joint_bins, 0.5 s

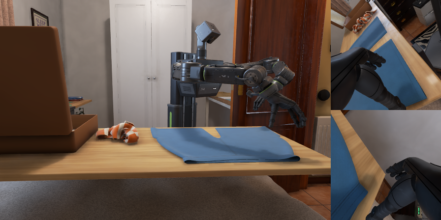R joints 88 40 -91 51 104 -48 -52, 721 -315 917, 26 -22 -94, 64 77 0, 81, tips 13 -10 103, 18 89 104, 3 90 105, -11 90 102, -24 88 86. L joints 100 27 -108 87 137 -65 -78, 474 28 916, 0 0 -100, 55 84 0, 81, tips 13 10 103, 18 -89 104, 3 -90 105, -11 -90 102, -24 -88 86. Torso joints 645. Base. Camera 1037 -1135 1090, -75 64 -15, 65 76 0

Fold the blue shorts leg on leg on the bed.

128 126 128 125 128 128 127 255 128 128 128 128 128 128 128 128 128 128 128 128 128 128 128 127 128 128 126 128 127 126 255 128 128 128 128 128 128 128 128 128 128 128 128 128 128 128 128 141 139 129
